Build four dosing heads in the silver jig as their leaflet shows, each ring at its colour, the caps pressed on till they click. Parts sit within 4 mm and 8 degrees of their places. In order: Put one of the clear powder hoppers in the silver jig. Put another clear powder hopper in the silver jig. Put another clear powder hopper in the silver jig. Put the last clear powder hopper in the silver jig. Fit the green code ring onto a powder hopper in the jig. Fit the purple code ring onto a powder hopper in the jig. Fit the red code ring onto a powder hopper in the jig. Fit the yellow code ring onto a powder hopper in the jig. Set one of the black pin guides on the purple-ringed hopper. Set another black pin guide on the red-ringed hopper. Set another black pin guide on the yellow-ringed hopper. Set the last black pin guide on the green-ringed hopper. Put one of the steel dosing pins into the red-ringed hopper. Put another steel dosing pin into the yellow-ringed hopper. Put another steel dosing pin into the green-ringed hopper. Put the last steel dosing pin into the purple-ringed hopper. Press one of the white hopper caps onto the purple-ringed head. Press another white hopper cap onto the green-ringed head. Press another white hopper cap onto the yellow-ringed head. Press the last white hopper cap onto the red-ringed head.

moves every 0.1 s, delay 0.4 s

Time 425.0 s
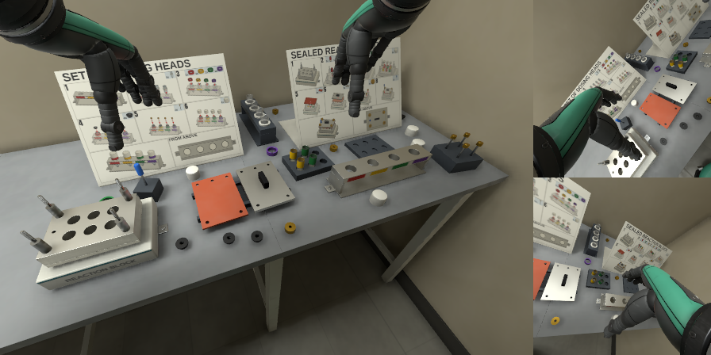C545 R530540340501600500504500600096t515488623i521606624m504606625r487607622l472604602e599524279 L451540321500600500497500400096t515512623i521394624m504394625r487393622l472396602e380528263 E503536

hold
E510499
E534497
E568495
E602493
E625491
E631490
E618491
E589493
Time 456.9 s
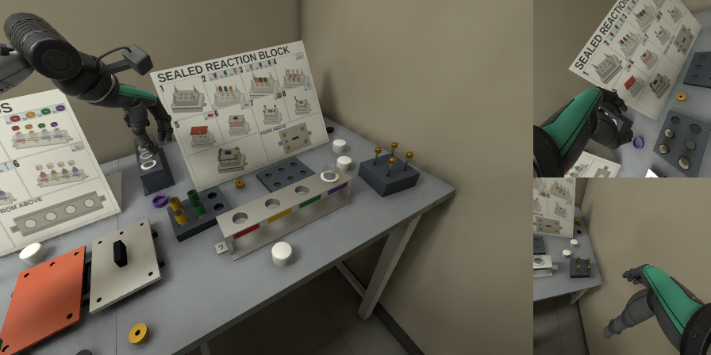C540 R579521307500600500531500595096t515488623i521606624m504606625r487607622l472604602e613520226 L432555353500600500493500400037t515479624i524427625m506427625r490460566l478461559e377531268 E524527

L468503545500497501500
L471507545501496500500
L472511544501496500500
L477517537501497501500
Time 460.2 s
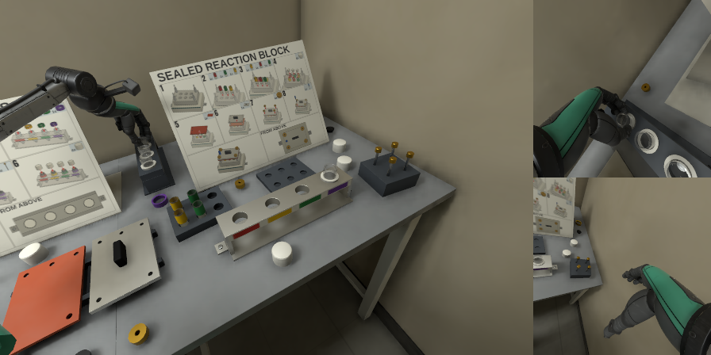C540 R579521307500600500531500595096t515488623i521606624m504606625r487607622l472604602e613520226 L399575391499600499506499400021t516470624i524435625m506434625r490460564l479461558e386536284 E524527

Lt500488497i499504499l500500498
Lm500506498r500499497l500499498
L500497500
L500492500
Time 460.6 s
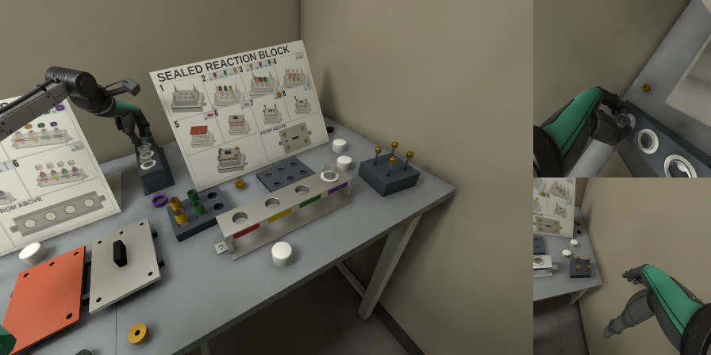C540 R579521307500600500531500595096t515488623i521606624m504606625r487607622l472604602e613520226 L399575391499600499506499400021t516471624i524436625m506435625r490460560l479460555e386536284 E524527

L500484500r500499499l500499499
L500477500
L500471500
L500466500t499489497r500499499l500500499
L502461496
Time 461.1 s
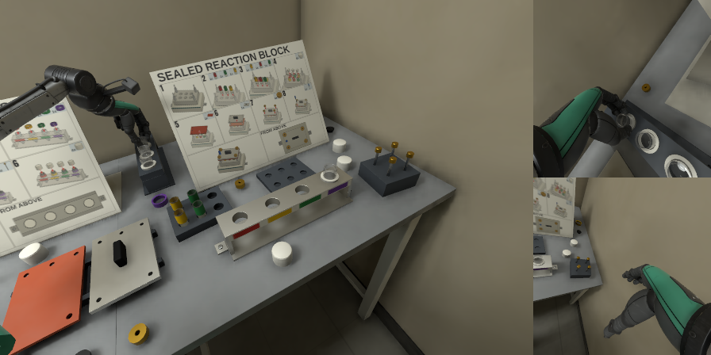C540 R579521307500600500531500595096t515488623i521606624m504606625r487607622l472604602e613520226 L399574391499600499506499400021t515471624i523435625m506435625r490459557l478459552e386536284 E524527

L506458490500501500500
L512463478500503500500
L518472465500505500500t500488496m500508497r499499500
L522484455500505500500t501486496i500506499
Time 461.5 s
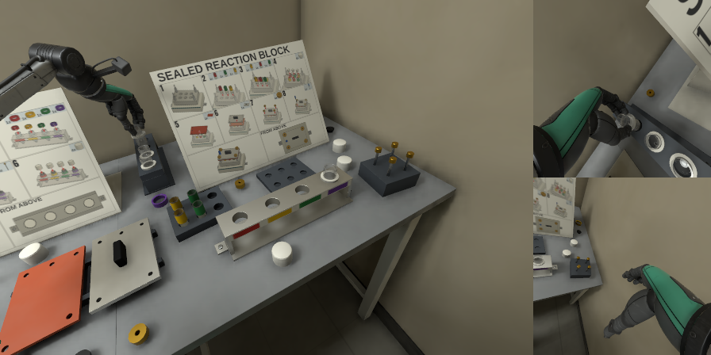C540 R579521307500600500531500595096t515488623i521606624m504606625r487607622l472604602e613520226 L399563391499600499506499400021t515471624i523436625m506435625r490458556l478458551e387535286 E524527

L524494450500505500500t501484495i499507498m500509496
L526501450499505500500t501483495m500510496
L528503451499506499500t501481494i499508497m500512496
L532505453499506499500i499508498
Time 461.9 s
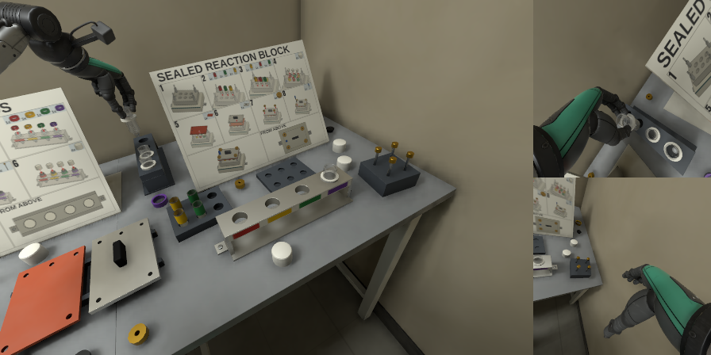C540 R579521307500600500531500595096t515488623i521606624m504606625r487607622l472604602e613520226 L403549383499600500502500400021t514471624i523436625m506434625r490457556l478458551e385533283 E524527

L535506455499506499500e491500477
L539506458499506500500
L542506462499506500500
L545507465498506500500
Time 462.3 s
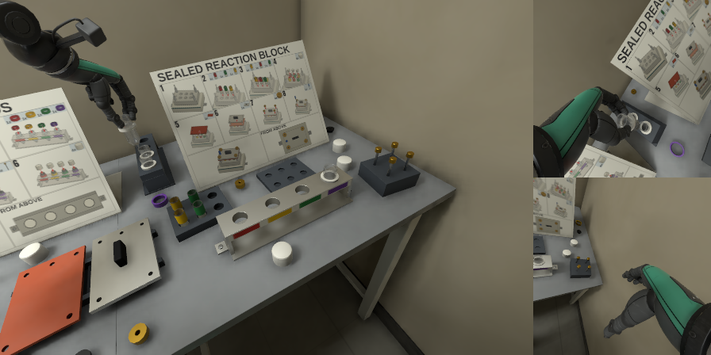C540 R579521307500600500531500595096t515488623i521606624m504606625r487607622l472604602e613520226 L414547364499600501496500400020t514471624i523436625m506435625r489457556l478458551e377531269 E524527

L547506468498505499500
L549506471499505499500
L550506475500506499500
L552507479499506500500
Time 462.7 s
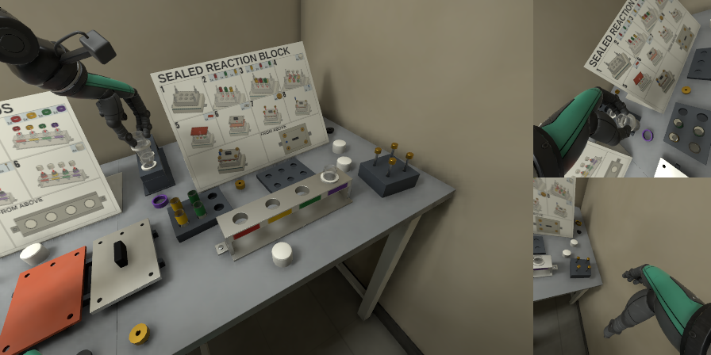C540 R579521307500600500531500595096t515488623i521606624m504606625r487607622l472604602e613520226 L429550347498600501488501401020t514471624i524437625m507435625r489457556l478458551e375531262 E524527

L553506483499506500500
L555506487499505500500
L555506492500505500500
L556506497500506500500
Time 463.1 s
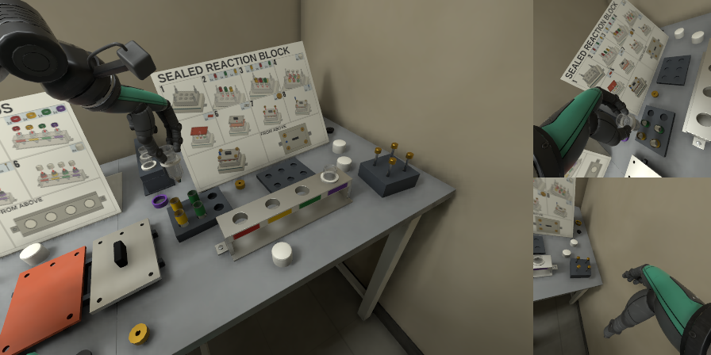C540 R579521307500600500531500595096t515488623i521606624m504606625r487607622l472604602e613520226 L448553336499600500480500402020t514471624i524437625m507435625r489457556l478458551e376531267 E524527

L556506502500506499500t502484495i499506498m499510496e540504544
L555506505500505499500t501487497i499505499m499509497
L554505508500505500500t501486496
L550506509500505500500t501484495i499506498m500510496
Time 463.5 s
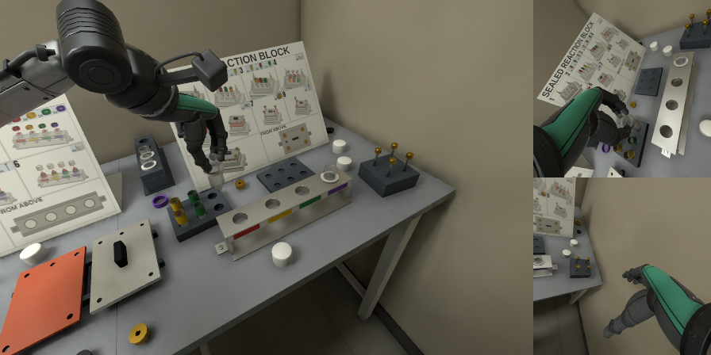C540 R579521307500600500531500595096t515488623i521606624m504606625r487607622l472604602e613520226 L470555331498600500473499404020t514471624i524437625m507435625r489457556l478458551e386533285 E524527

L543507508500506500500t501482494i499507497m500511495
L533507506501505499500t502481494i499508497
L521507504501504499500
L511506502
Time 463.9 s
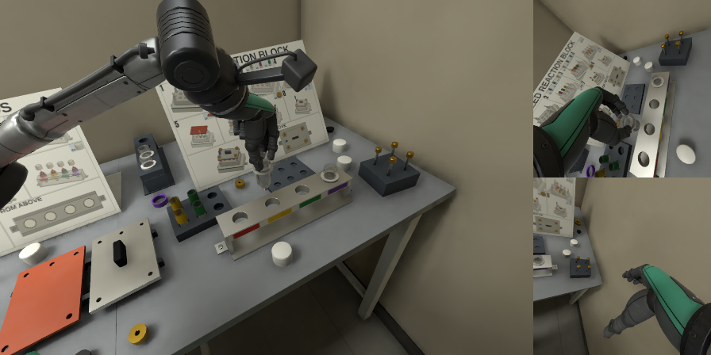C540 R579521307500600500531500595096t515488623i521606624m504606625r487607622l472604602e613520226 L492557332499600499466499406021t515471624i524436625m506435626r489457556l478458551e403534302 E524527

L504503501t500487496i499504499m500508497
hold
hold
hold
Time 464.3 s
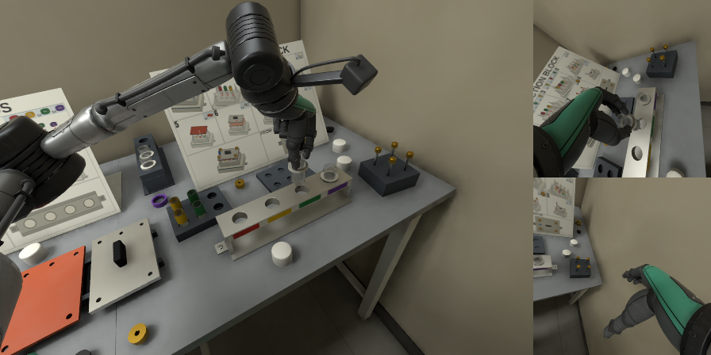C540 R579521307500600500531500595096t515488623i521606624m504606625r487607622l472604602e613520226 L506560335498600499460499409020t515471624i524437625m506435625r489457556l478458551e415536308 E524527

hold
hold
L500501499501500500500
L499502497504500499500
L499504495505500498500
